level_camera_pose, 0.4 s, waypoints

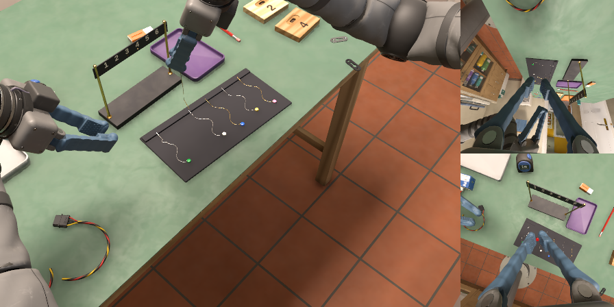R -80 552 605, -36 92 14, 20 -7 98, 6. L -192 586 466, 52 76 38, -59 0 81, 14. Camera 748, 1 80 60, 100 -1 0
R480638401464592514520493598006 L452646367552576538441500581014

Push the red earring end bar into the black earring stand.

R480629401461591515537500593000 L466650386552576538440500580014
